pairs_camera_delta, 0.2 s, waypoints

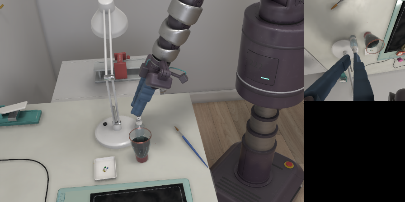R -51 33 1164, -39 78 49, 10 56 -82, 14. Camera 863, -4 -80 -60

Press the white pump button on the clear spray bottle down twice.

position x=+1 y=+7 z=+6 rotation rx=-0.1 ry=+0.0 rz=+0.0
